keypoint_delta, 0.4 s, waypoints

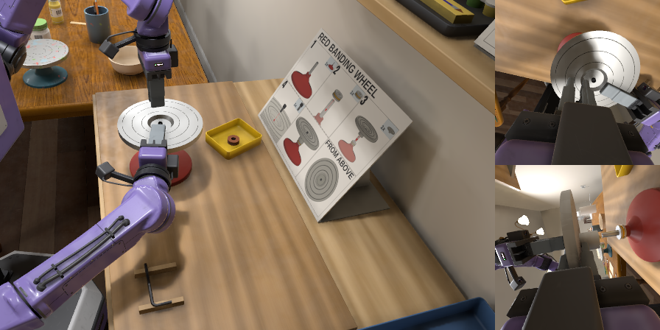R -139 566 709, -7 -1 100, -1 100 1, 16. L -152 521 777, -1 100 1, 36 1 -93, 14. Camera 1551, 6 67 74, 100 -8 0

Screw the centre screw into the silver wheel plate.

R488514532499513500499481500 L500499500521500525479500474
